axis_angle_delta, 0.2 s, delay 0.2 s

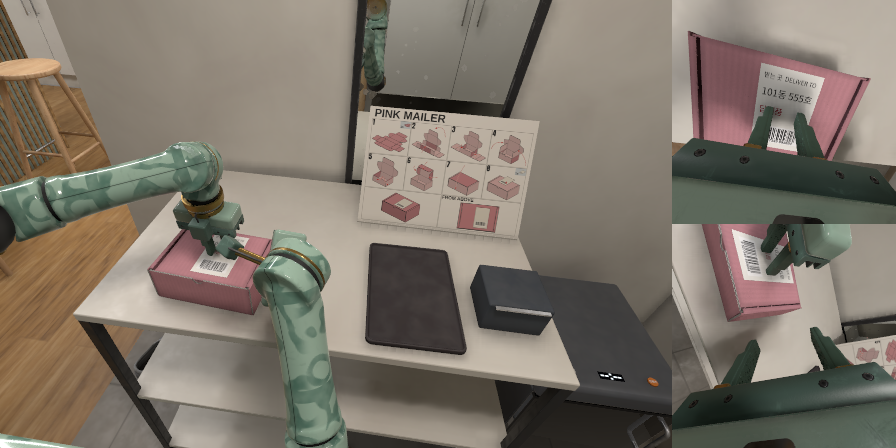R 540 -151 144, 70 30 -65, 69 -5 72, 70. L 607 -11 92, 11 -1 -99, -7 -100 0, 30. Base. Camera 110 -288 597, 78 7 -63, 13 -99 5

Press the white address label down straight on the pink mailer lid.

right position: 0.0 0.0 -0.1; rotation: -0.42 0.58 -0.70 0.1
left position: -3.3 0.3 0.7; rotation: 0.43 0.86 -0.27 0.3; gripper: 3.0
base: 0.0 0.0 0.0
